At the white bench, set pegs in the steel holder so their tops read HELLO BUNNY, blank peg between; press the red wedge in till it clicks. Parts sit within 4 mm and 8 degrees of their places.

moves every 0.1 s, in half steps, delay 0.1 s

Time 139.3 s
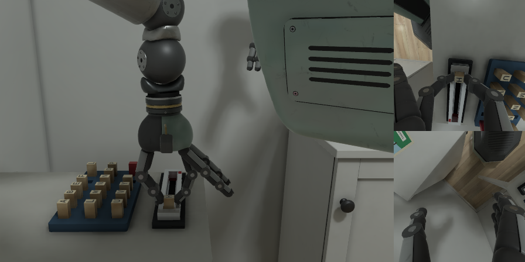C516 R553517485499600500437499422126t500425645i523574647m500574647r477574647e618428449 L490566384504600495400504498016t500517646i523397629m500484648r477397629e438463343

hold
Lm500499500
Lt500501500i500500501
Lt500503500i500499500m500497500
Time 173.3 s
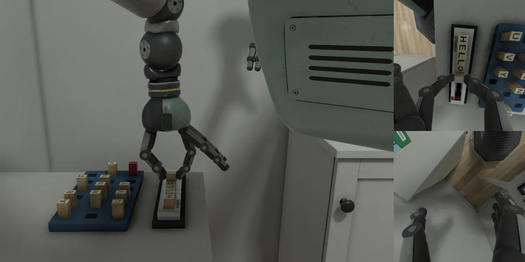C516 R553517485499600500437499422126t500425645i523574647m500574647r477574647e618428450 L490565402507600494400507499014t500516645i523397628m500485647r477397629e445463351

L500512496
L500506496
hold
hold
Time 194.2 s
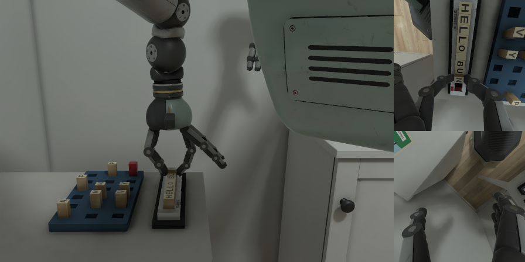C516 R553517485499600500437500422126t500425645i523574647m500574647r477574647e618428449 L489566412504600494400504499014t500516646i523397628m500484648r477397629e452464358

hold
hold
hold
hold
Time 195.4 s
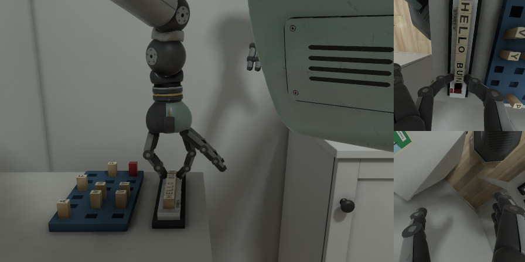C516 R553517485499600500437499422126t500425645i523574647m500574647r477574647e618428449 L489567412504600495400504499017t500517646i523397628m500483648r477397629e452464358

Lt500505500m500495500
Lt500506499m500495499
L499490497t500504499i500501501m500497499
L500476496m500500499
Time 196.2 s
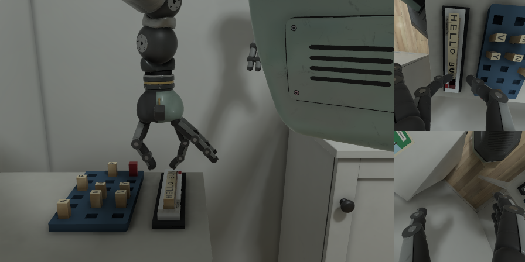C516 R554517485499600500437499422126t500425645i523574647m500574647r477574647e618428449 L483560409503600496400503499026t500522645i523397629m500479647r477397629e449460355

L399496456
L399500456503500499500
L418512463502500501500
L445530475502498501500
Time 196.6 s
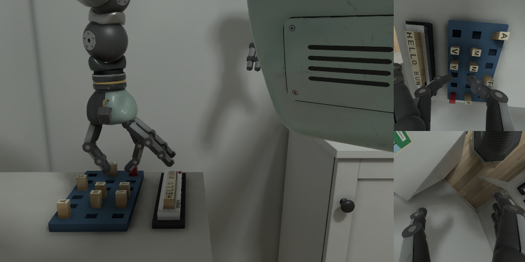C516 R553517485499600500437499422126t500425645i523574647m500574647r477574647e618428449 L462560401504600498400504499026t500523645i523398629m500479647r477397629e437457340

L472538485502498501500
L490532493502500501500
L497518497
L499508497
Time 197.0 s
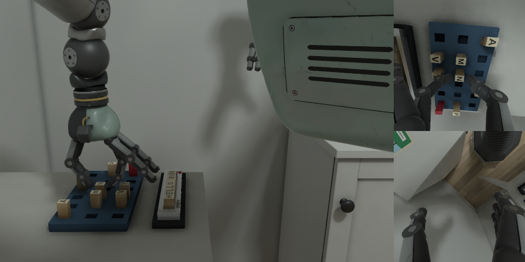C516 R553517485499600500437499422126t500425645i523574647m500574647r477574647e618428449 L456567398504600499400504499026t500523645i523398629m500479647r477397629e434461336

L501500498
hold
hold
hold
Lt500494500i500499499m500506500
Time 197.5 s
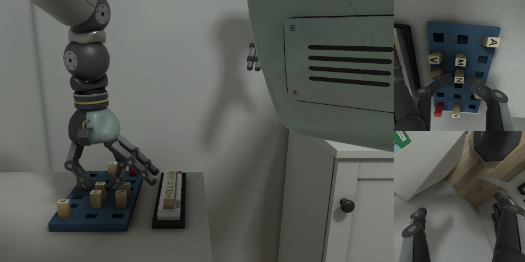C516 R553517485499600500437499422126t500425645i523574647m500574647r477574647e618428449 L456567398503600499400503499026t500523645i523398629m500479647r477397629e434462336

hold
hold
hold
Lt500498499m500502499
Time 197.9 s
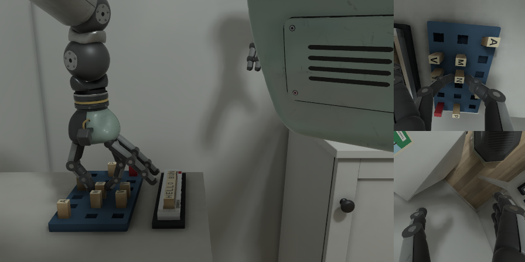C516 R553517485499600500437499422126t500425645i523574647m500574647r477574647e618428449 L456567398503600499400503499017t500518645i523397628m500484647r477397629e434462336

Lt500496499m500504499
Lt500495498m500505498
Lm500506498
Lt500495498m500507498
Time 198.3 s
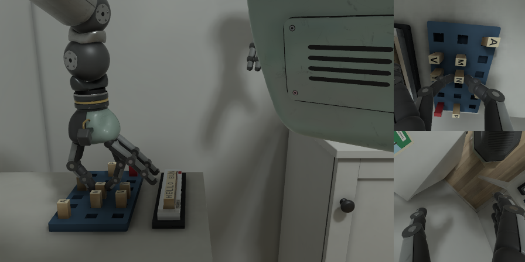C516 R553517485499600500437499422126t500425645i523574647m500574647r477574647e618428449 L456567398503600499400503499015t500516645i523397628m500484647r477397629e434462336

Lm500508498
hold
hold
L501486498
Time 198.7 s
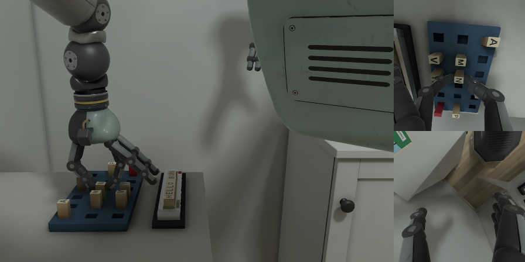C516 R553517485499600500437499422126t500425645i523574647m500574647r477574647e618428449 L456567398503600499400503499014t500516645i523397628m500485647r477397629e434462336

L503472499
L510452502
L524440509498500499500e518462515
L554452527
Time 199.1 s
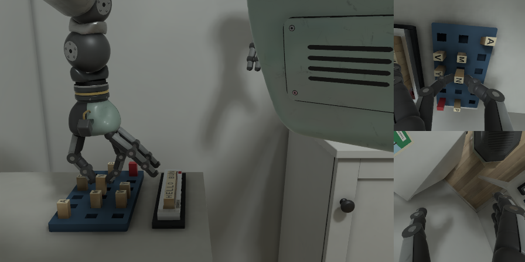C516 R553517485499600500437500422126t500425645i523574647m500574647r477574647e618428449 L457562399503600499400503499014t500516645i523397628m500485647r477397629e434459336

L581480539496500498500
L593496547496500498500
L593502547496500498500
L585502541
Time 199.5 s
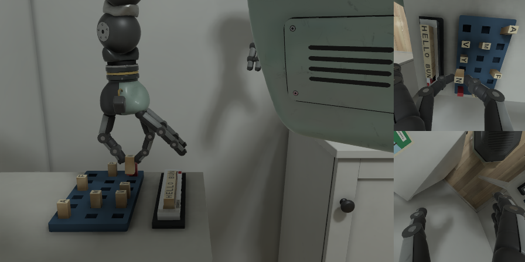C516 R554517485499600500437499422126t500425645i523574647m500574647r477574647e618428449 L474556408504600496400504499014t500516645i523397628m500485647r477397629e445456350

L575502534
L553500524501500498500
L533500515
L515500507500500500500
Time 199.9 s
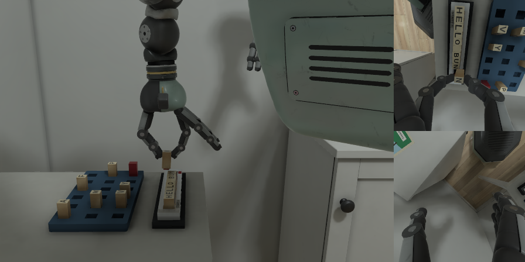C516 R554517485499600500437499422126t500425645i523574647m500574647r477574647e618428449 L488557415505600496400505499014t500516645i523397628m500485647r477397629e452458357

hold
hold
hold
hold
hold
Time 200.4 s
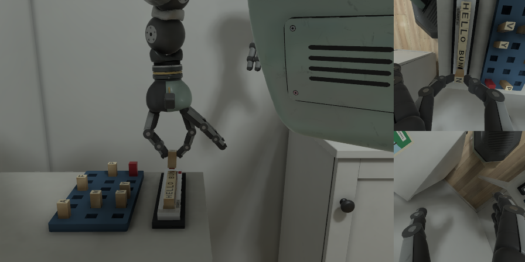C516 R553517485499600500437500422126t500425645i523574647m500574647r477574647e617428449 L489557416505600495400505499014t500516645i523397628m500485647r477397629e453458359

hold
L499506497500500496500
L497518497498500490500e497514501
L498532495
L500538496
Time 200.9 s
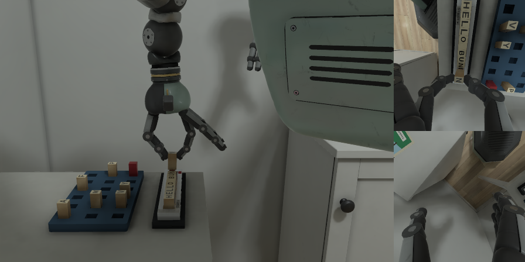C516 R553517485499600500437499422126t500425645i523574647m500574647r477574647e618428449 L489559416508600494400508499014t500516645i523397628m500485647r477397629e453460358

L502532495
L501522492
L501512494
L500506496
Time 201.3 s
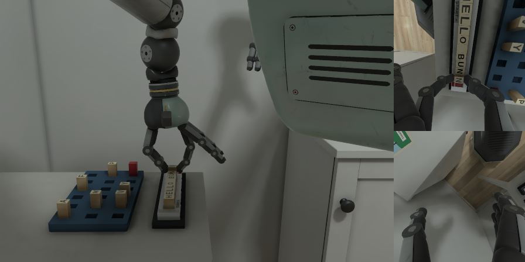C516 R553517485499600500437499422126t500425645i523574647m500574647r477574647e618428449 L489566415509599494400509499014t500516645i523397628m500485647r477397629e452464359

hold
hold
hold
Lt500500501m500501500
Lt500499500m500501500
